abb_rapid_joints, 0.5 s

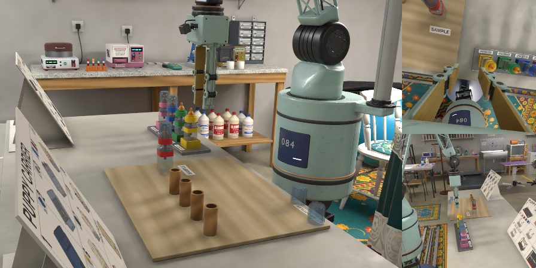R joints 12 18 143 -6 20 11, 457 -103 181, -1 -3 -100, -30 -95 3, 51. Torso joints 154. Base. Camera 1316 835 418, -65 -71 -26, -75 67 3
MoveAbsJ [12.1,17.8,142.7,-5.8,19.8,11.0], vmax, fine, tool0;
g_MoveTo 51.5;
Set_torso [154.2];
Set_base [0.0,0.0,0.0];

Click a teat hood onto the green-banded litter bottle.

MoveAbsJ [-2.4,20.8,141.2,-0.4,18.4,20.9], vmax, fine, tool0;
